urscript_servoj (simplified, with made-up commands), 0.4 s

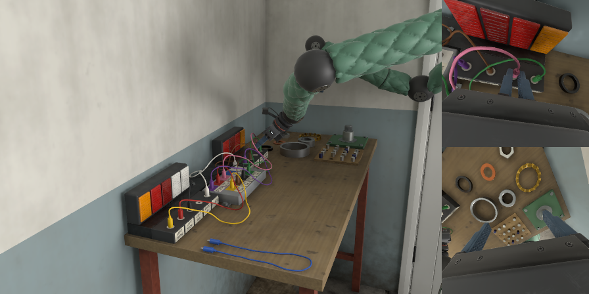R joints 50 5 -36 79 34 -116 39, 887 5 255, 0 0 -100, 0 -100 0, 110. L joints 69 50 -100 94 22 -60 96, 889 378 82, 65 27 -71, 39 -92 0, 13. Torso joints 899. Camera -274 1626 604, 71 -64 -30, -67 -74 -3
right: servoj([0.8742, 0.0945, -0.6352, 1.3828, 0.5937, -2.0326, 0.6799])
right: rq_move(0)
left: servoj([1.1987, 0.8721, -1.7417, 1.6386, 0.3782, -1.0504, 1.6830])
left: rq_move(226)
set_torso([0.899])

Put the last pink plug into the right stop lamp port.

right: servoj([0.8746, 0.0943, -0.6349, 1.3816, 0.5940, -2.0321, 0.6793])
left: servoj([1.1952, 0.8674, -1.7387, 1.6259, 0.3830, -1.0439, 1.6818])
left: rq_move(255)
